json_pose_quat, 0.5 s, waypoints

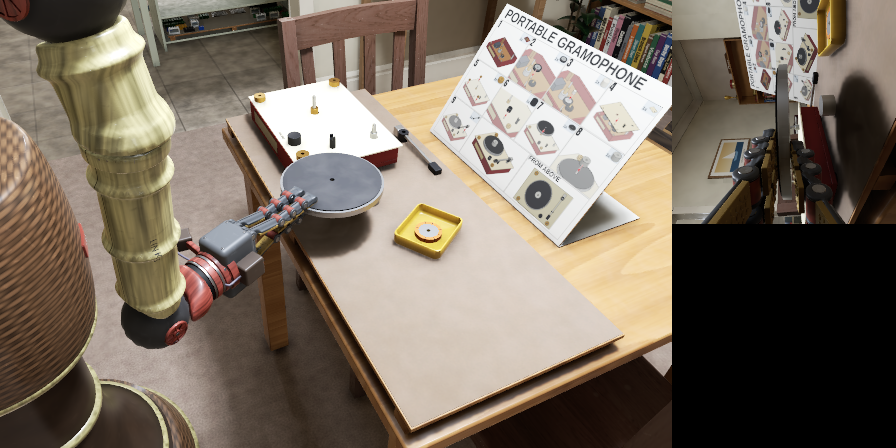R 523 -132 118, 89 46 1, 1 1 -100, 12. Base. Camera 294 -766 658, 32 69 -65, 91 -42 0
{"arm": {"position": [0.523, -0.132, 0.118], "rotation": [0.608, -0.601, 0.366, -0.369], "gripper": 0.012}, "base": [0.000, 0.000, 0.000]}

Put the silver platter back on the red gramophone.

{"arm": {"position": [0.646, 0.016, 0.158], "rotation": [0.567, -0.550, 0.426, -0.441], "gripper": 0.000}}
